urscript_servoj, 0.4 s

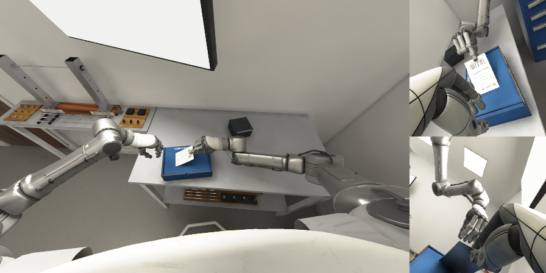R joints 33 38 -74 82 0 47 41, 497 11 919, 0 85 -53, 0 53 85, 0, tips 17 44 134, 18 56 135, 7 48 70, -11 45 62. L joints 23 55 -39 125 68 -64 -19, 492 196 936, 0 3 -100, -26 97 3, 16, tips 16 -34 134, 24 -66 135, 6 -67 135, -11 -68 131. Torso joints 844. Base. Head -6 53. Camera 129 -7 1534, 60 -7 -80, -11 -99 0
servoj([0.5713, 0.6690, -1.2996, 1.4247, -0.0079, 0.8285, 0.7087]) # right
rq_move(255) # right
set_thumb([0.017, 0.044, 0.134]) # right
set_index([0.018, 0.056, 0.135]) # right
set_middle([0.007, 0.048, 0.070]) # right
set_ring([-0.011, 0.045, 0.062]) # right
servoj([0.3993, 0.9589, -0.6879, 2.1875, 1.1813, -1.1126, -0.3353]) # left
rq_move(216) # left
set_thumb([0.016, -0.034, 0.134]) # left
set_index([0.024, -0.066, 0.135]) # left
set_middle([0.006, -0.067, 0.135]) # left
set_ring([-0.011, -0.068, 0.131]) # left
set_torso([0.844])
set_base([0.000, 0.000, 0.0000])
set_head([-0.1088, 0.9234])

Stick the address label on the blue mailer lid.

servoj([0.5541, 0.6464, -1.3168, 1.3201, -0.0032, 0.9117, 0.6747]) # right
set_thumb([0.018, 0.049, 0.132]) # right
set_index([0.019, 0.050, 0.133]) # right
servoj([0.3996, 0.9586, -0.6880, 2.1865, 1.1819, -1.1125, -0.3359]) # left
rq_move(215) # left
set_index([0.024, -0.066, 0.136]) # left
set_base([0.000, 0.000, 0.0003])
